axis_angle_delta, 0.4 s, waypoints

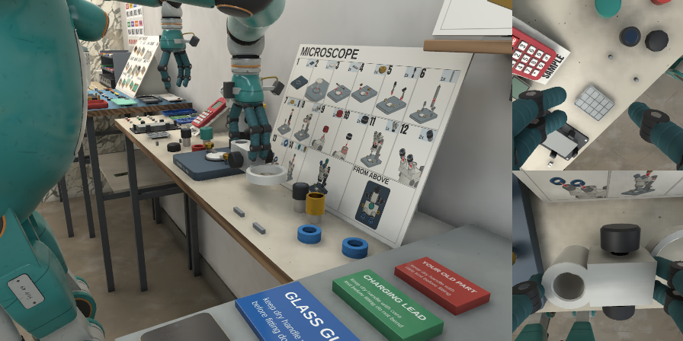R 416 -174 88, -1 0 -100, 0 -100 0, 84, tips 0 -51 146, 12 51 147, -12 50 147. L 428 292 174, -1 0 -100, -80 -60 1, 54, tips 0 36 146, 12 -35 146, -12 -35 147. Base. Camera 34 -898 305, 46 83 -31, 87 -49 0

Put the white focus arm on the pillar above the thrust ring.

right position: 2.8 4.9 9.2; rotation: -0.01 -0.01 -1.00 26.7; gripper: 6.9; thumb: 0.0 3.4 -0.6; index: 0.0 -2.8 -0.3; middle: 0.0 -2.8 -0.3
left position: 0.0 0.0 0.0; gripper: 5.4; thumb: 0.0 0.0 0.0; index: 0.0 0.0 0.0; middle: 0.0 0.0 0.0
